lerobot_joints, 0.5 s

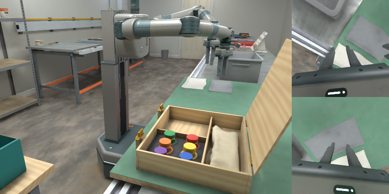R joints 95 14 -101 77 -83 82 -85, 683 -35 94, 0 0 -100, -54 -84 0, 42. L joints 110 32 -115 106 -78 72 -70, 587 149 127, 0 -1 -100, 66 -75 1, 42. Torso joints 663. Base. Camera 688 -1529 447, -32 88 -35, 94 34 1
{"right_j1.pos": 95.0, "right_j2.pos": 14.5, "right_j3.pos": -100.7, "right_j4.pos": 77.3, "right_j5.pos": -83.2, "right_j6.pos": 81.7, "right_j7.pos": -85.2, "right_grip.pos": 33, "left_j1.pos": 109.5, "left_j2.pos": 31.6, "left_j3.pos": -114.5, "left_j4.pos": 105.7, "left_j5.pos": -77.5, "left_j6.pos": 72.1, "left_j7.pos": -70.2, "left_grip.pos": 33, "t1.pos": 663.5, "forward.pos": 0.0, "left.pos": 0.0, "turn_left.pos": 0.0}

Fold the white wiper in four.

{"right_j1.pos": 91.9, "right_j2.pos": 10.9, "right_j3.pos": -100.7, "right_j4.pos": 73.2, "right_j5.pos": -85.3, "right_j6.pos": 80.5, "right_j7.pos": -107.9, "right_grip.pos": 33, "left_j1.pos": 109.2, "left_j2.pos": 33.7, "left_j3.pos": -113.0, "left_j4.pos": 112.3, "left_j5.pos": -79.7, "left_j6.pos": 73.0, "left_j7.pos": -84.6, "left_grip.pos": 33, "t1.pos": 663.5, "forward.pos": 0.1, "left.pos": 0.0, "turn_left.pos": 0.0}
